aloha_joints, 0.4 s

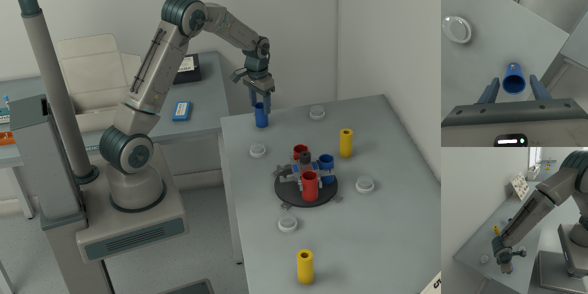R joints -25 37 5 97 -4 46 14, 528 261 925, 0 1 -100, -31 95 1, 61. Torso joints 535. Base. Camera 30 -1281 1976, 17 78 -60, 95 -30 -11
[-0.437, 0.648, 0.095, 1.698, -0.071, 0.799, 0.247, 0.56, 0.535, 0.000, 0.000, 0.000]

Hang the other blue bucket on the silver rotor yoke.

[-0.437, 0.648, 0.095, 1.697, -0.071, 0.800, 0.246, 0.30, 0.535, 0.000, 0.000, 0.000]
